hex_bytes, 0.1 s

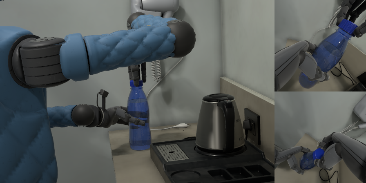R -23 245 1491, 1 100 0, -7 0 100, 34, tips 16 22 123, 26 72 125, 6 73 124, -14 67 121. L -18 382 1494, 92 38 7, 7 0 -100, 68, tips 17 -4 124, 27 -87 124, 6 -89 124, -16 -89 121. Camera 483, -1 19 98, 100 7 0

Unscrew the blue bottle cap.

7FF7FA7FE7FB7F762ACC080080080080080080080080080080080080080080080080080080072C8008008008007FF80C800800800800800800
